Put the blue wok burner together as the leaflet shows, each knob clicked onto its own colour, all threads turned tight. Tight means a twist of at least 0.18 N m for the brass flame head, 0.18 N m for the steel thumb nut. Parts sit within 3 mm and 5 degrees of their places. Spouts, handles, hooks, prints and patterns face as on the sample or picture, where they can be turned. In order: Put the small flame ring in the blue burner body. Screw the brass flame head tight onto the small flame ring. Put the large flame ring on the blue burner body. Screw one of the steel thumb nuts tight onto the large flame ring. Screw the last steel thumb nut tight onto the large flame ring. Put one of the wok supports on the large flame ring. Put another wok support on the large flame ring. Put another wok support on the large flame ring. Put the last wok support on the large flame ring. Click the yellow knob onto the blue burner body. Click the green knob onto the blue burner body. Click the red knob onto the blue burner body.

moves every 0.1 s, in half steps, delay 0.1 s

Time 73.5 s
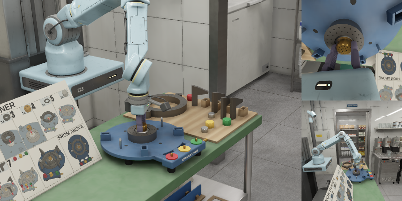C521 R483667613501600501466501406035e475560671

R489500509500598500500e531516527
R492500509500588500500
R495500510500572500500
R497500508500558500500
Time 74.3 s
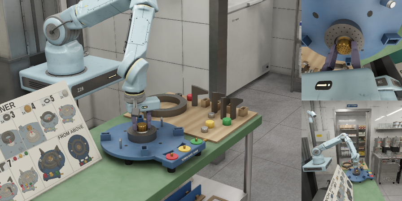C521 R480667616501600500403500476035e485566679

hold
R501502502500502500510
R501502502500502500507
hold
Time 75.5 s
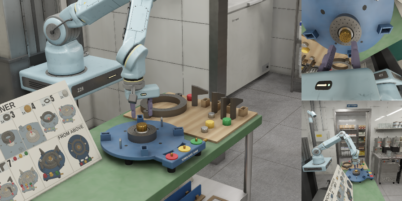C521 R479654616501600500402500479042e484560683

R527418559500494500500
R536438579500492500500
R542458593501492502500
R543474597501494502500
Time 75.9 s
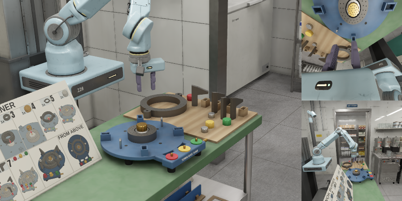C521 R486638630501600500403501474034e482547698

R546484600500494500500
R546490600500492500500
R547496602500492500500
R547502604500492500500e494486579
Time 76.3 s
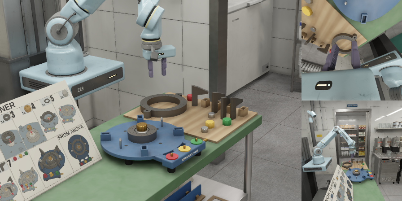C521 R495634652500600500405500469034e482540717

R546508603500492500500
R545516599501494502500
R546524597501494502500e510522583
R543530597500492500500e515532585
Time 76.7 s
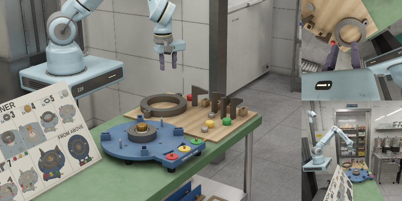C521 R505637674500600500407500464034e481539735

R542544596500492500500
R539558583502494499500
R531578568502492499500
R524592553500492500500
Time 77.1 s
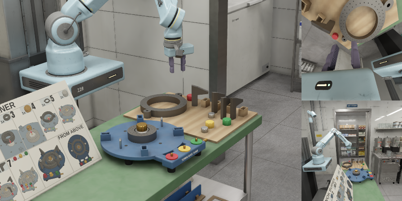C521 R514647694500600501409500459034e484546751

R513596531500494500500
R506592513500496500500
R503574503
R501552502
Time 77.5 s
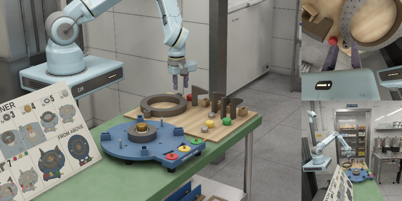C521 R516667700499600500410500455034e492559754

R500526500
hold
hold
R500500500
hold
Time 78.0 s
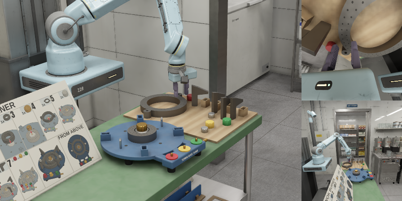C521 R516672700500600501410500455034e495564753

R500514500
R500528500
R500536500
R500534500
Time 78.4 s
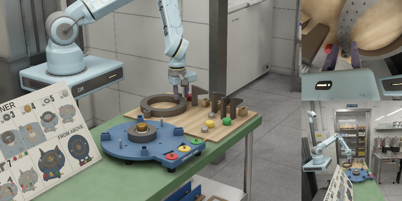C521 R517677700500600501410500456034e496566752

R500526500
R500514500499498498466
R501506502
R503502503500500500500
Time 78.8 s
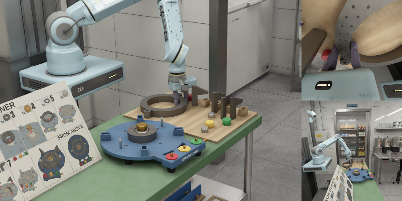C521 R516681700500600500411500455028e498570752

hold
hold
R501494502
R500486500
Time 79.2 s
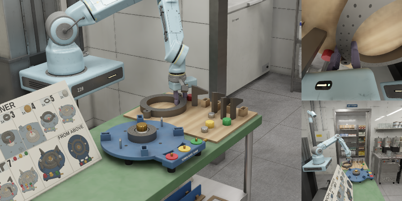C521 R517681700500600500410500455025e498570752

R502474499
R497466497
R499466498498500504500
R497466500
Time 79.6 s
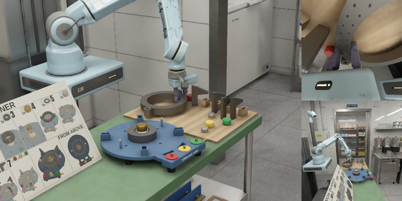C521 R517677700502600501411502455025e497567751

R499476498
hold
hold
R497494500497500505500
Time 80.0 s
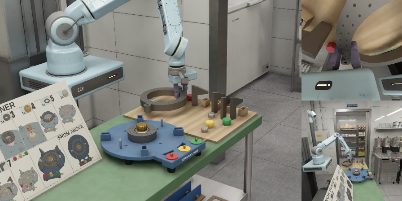C521 R517674700502600502411503455025e496564752

hold
R497494500495500507500
hold
hold
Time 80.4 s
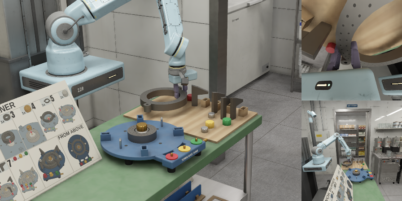C521 R517674700501600500411501455025e496565752

hold
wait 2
R496494498498500507500
hold
hold
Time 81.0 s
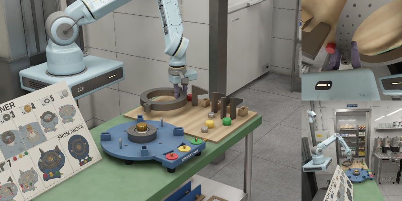C521 R517674700500600500411500455025e496565753

hold
R496476498
R495456494
R492434475
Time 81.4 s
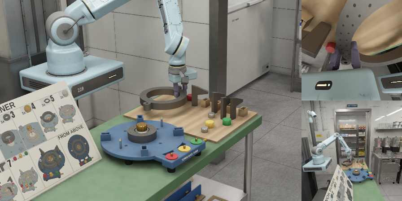C521 R517672700500600501411500455025e495564753

R488426455498502504500
R483430433
R477438417497502503500
R477452409497502503500
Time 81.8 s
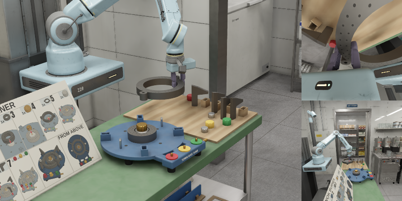C521 R514658689500600501410500456025e492555747

R475462406
R472470400497502505500
R474478401497502505500
R474484399498504504500
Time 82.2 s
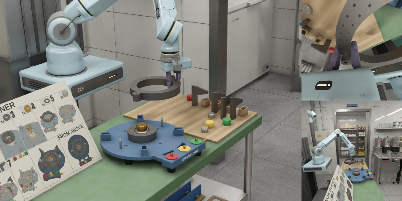C521 R509652668500600500410500457025e491552732

R474490401
R472496400
R474502401497502505500
R472510400497504505500
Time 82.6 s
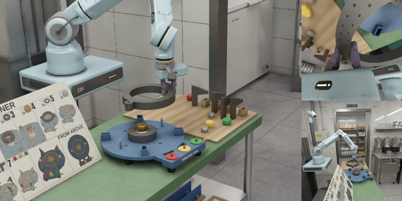C521 R504652646500600501409501458025e492554714

R474520404
R478528422
R484534438497502505500
R490534464
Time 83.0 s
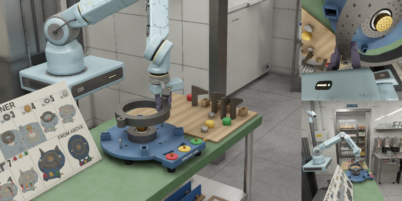C521 R499658627500600501409500460025e492562696

R495528485495502504500
R497512497
hold
hold
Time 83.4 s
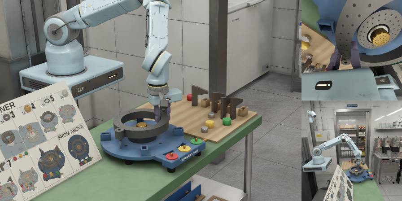C521 R498664623501600500408500461025e493568691

hold
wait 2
R500490500
hold
hold
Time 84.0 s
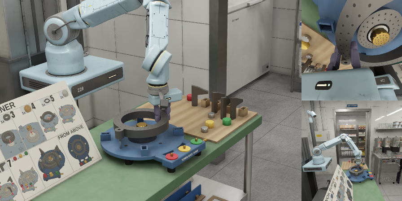C521 R498664623500600500408500461025e493568691

R498492501500500506500
hold
hold
R498496501
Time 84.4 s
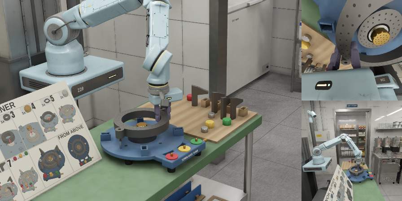C521 R498664623500600501408500461025e493568691

R498498501
R498498501
R497498503
R498500501
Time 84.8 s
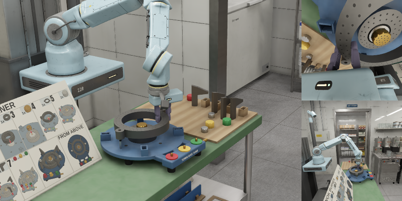C521 R498665623500600501408500461025e493569691

R498504501497500505500
R497508500
R497514500
R499516498
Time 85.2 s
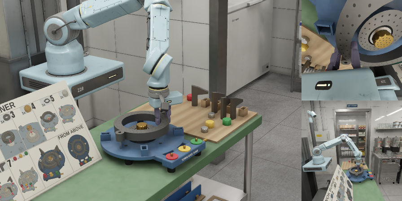C521 R498667623500600500408500461025e493570691

R498516501
R498516501
R497514500
R497506500
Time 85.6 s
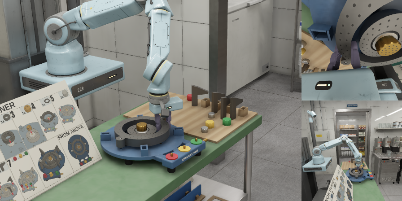C521 R498673624500600500408500461025e494574689

hold
hold
R498500501500500500510
R498500501500500500505
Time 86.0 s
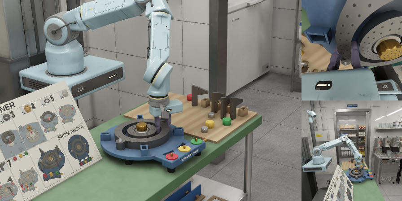C521 R498674623500600500408500461025e494575689

hold
R501502502
hold
hold
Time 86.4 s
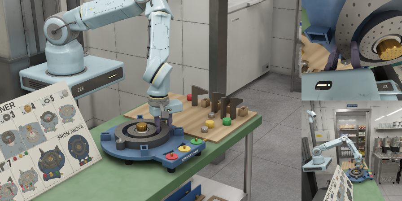C521 R498674623500600500408500461030e494575689

R500492500
R499476498
R500462500500496500500
R508458503500486500500
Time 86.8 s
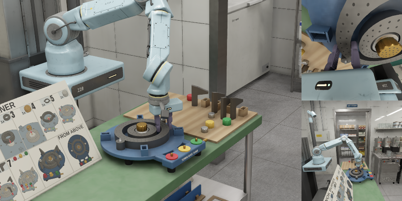C521 R498672623500600500408500461030e494573689

R528466508500462500500
R554480514500432500500
R571492518500412500500
R579500522503402500500
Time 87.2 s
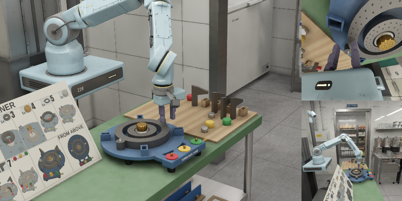C521 R504665625500600500422500437030e493568691

R578504520503404500503
R578508520500404500500
R577512519500404500500
R578516520502402499500
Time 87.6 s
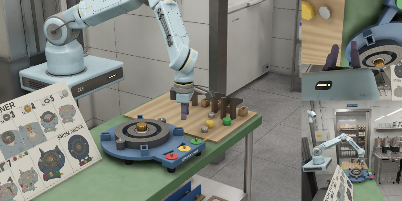C521 R521666630500600500484500401033e492568690

R568524518502408499500
R560530518500416500500
R542532512500432500500
R524530506502450499500
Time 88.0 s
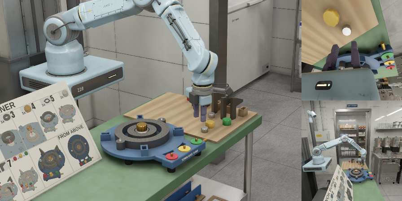C521 R536670634500600500550501414033e494575687

R510520502500472497500
R503510500499488498500
hold
hold
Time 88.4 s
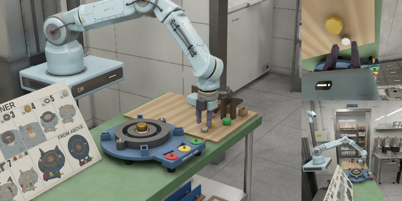C521 R539675635501600500571500429033e494578685

R500518500
R500536500
R500532500
R498516501501500502467
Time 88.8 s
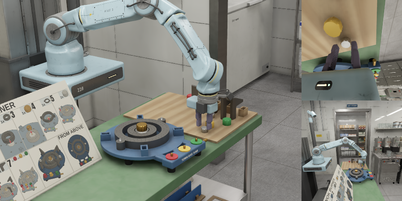C521 R539679635501600500571500429033e494581684

hold
R498502501
hold
hold
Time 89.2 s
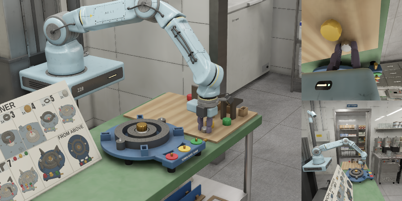C521 R539681635500600501571501429025e495582684

hold
hold
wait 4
R501500502
hold
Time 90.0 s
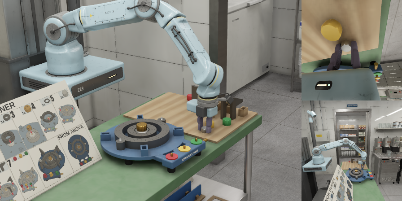C521 R539681635500600501571501429024e495582684

hold
hold
R500486500500498500500
R499470498500490500500
R497464500500460500500
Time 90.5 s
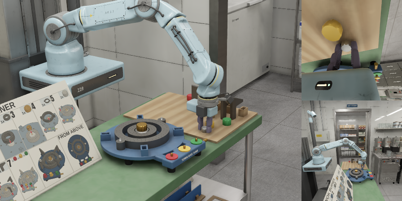C521 R539680635500600501571501430024e495582684

R493470501500430500500
R487470498500414500500
R480468498500406500500
R476470500500400500500
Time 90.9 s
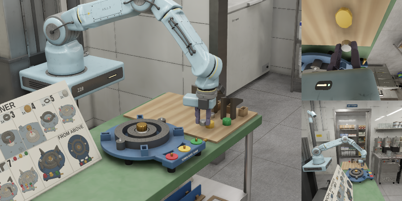C521 R537673635500600500594500467024e491574682

R472474501500400500500
R470480499500402500500
R467482499501402502500
R466484500501400502500
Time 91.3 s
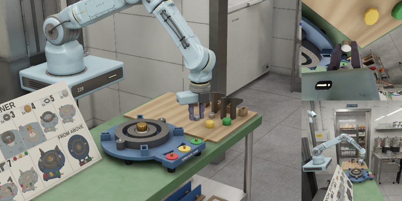C521 R532667635500600500592500539024e483565676

R466486500500402500500
R465490499500402500500
R465490499500402500500
R465490499500402500500
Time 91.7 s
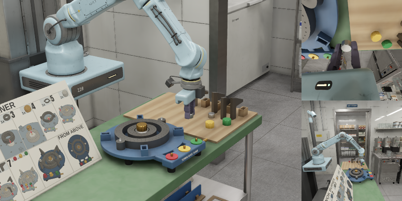C521 R524664635500600500542500591024e475559670

R463492500502404499500
R463494500502402499500
R462494498500400500500
R464496501500404500500
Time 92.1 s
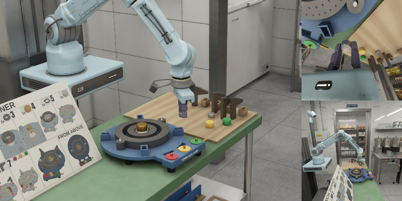C521 R516663634500600500469500595024e465555664

R463498500500404500500
R463498497500402500500
R465498499500402500500
R463500500500400500500
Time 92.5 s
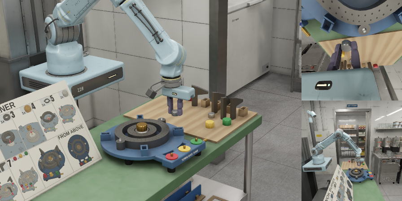C521 R508662634501600500413501550024e455553658

R463502500500404500500
R467504499501412502500
R473504499501424502500
R479504500502442499500
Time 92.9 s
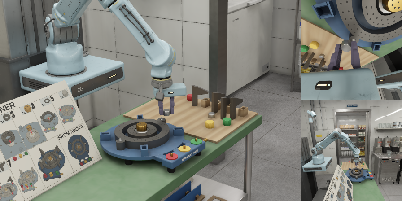C521 R501662634500600500402500481024e446553653

R487506500502460499500
R494506500500480500500
hold
hold
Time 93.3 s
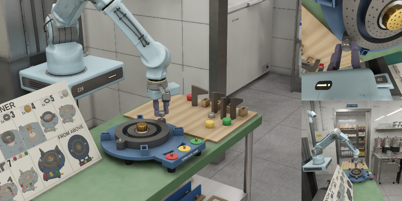C521 R498663634501600500413501451024e443554650

R500502500501500502500
R500508500
R500512500
R500510500
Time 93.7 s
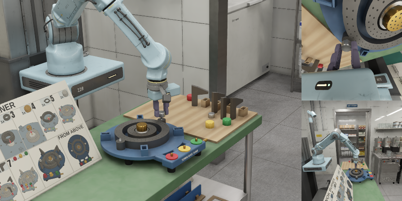C521 R498664634500600501413500450024e443554650

R500508500
R500506500
hold
R500500500
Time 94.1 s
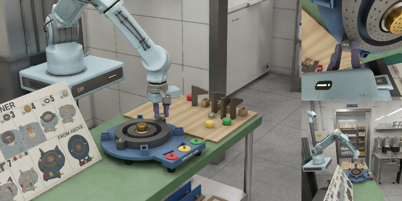C521 R498666634500600501413500451025e444556649

hold
hold
R498500504500530500500
R498500507500562500500
R498500510500588500500
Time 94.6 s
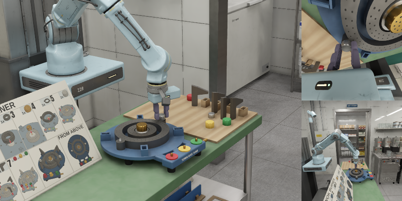C521 R497666634500600501409501458024e444555650

R499500511500602500500
R502500512498608501500
R503500513500612500500
R506500510500610500500
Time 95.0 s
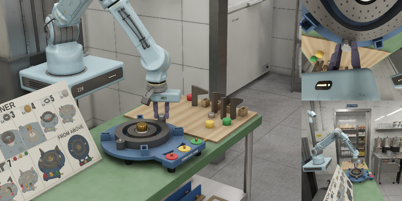C521 R497666636500600500404500529024e450552655

R508500509500610500500
R509500508500610500500
R510500505500610500500
R511500504500612500500
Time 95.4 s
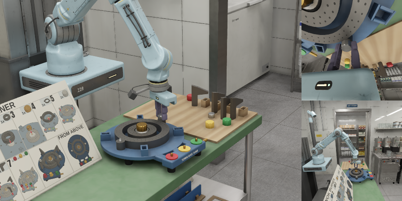C521 R499666638501600500457500590024e457549662

R511500501500610500500
R512500498501612502500
R512500495501612502500
R510500494500610500500
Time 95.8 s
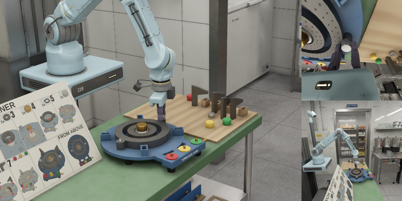C521 R502667638501600500538500592024e465549669

R508500491500612500500
R505500490501610502500
R504500489500610500500
R501500489500612500500
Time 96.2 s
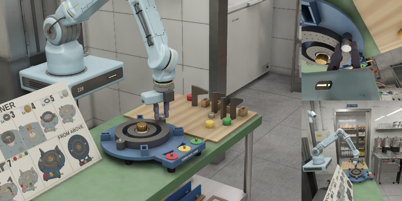C521 R503667637501600500594500535024e472551675

R498500488500608500500
R495500488500612500500
R494500490500610500500
R492500491500610500500
